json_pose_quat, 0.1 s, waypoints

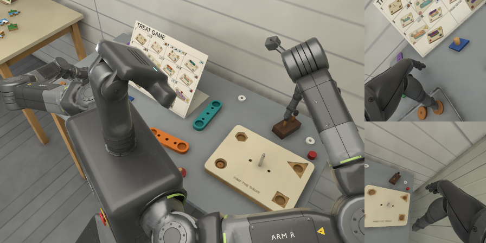R 453 -112 459, 0 0 -100, 100 0 0, 96, tips 15 -12 123, 21 106 124, 4 106 125, -13 107 122, -28 104 102. L 109 715 32, 12 3 -99, -97 -20 -12, 96, tips 15 12 123, 23 -104 125, 6 -107 125, -10 -40 66, -21 -39 59. Base. Camera -97 -394 1010, 35 55 -76, 85 -53 1
{"right": {"position": [0.453, -0.112, 0.459], "rotation": [0.000, -0.708, -0.707, -0.002], "gripper": 0.096, "thumb": [0.015, -0.012, 0.123], "index": [0.021, 0.106, 0.124], "middle": [0.004, 0.106, 0.125], "ring": [-0.013, 0.107, 0.122], "little": [-0.028, 0.104, 0.102]}, "left": {"position": [0.109, 0.715, 0.032], "rotation": [0.047, -0.775, 0.629, -0.038], "gripper": 0.096, "thumb": [0.015, 0.012, 0.123], "index": [0.023, -0.104, 0.125], "middle": [0.006, -0.107, 0.125], "ring": [-0.010, -0.040, 0.066], "little": [-0.021, -0.039, 0.059]}, "base": [0.000, 0.000, 0.000]}

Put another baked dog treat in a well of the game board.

{"right": {"position": [0.454, -0.111, 0.459], "rotation": [0.000, -0.707, -0.707, 0.001]}, "left": {"position": [0.102, 0.716, 0.031], "rotation": [0.046, -0.775, 0.629, -0.037], "thumb": [0.015, 0.013, 0.123], "index": [0.024, -0.106, 0.124], "ring": [-0.010, -0.040, 0.065], "little": [-0.022, -0.039, 0.059]}, "base": [0.001, -0.001, 0.000]}
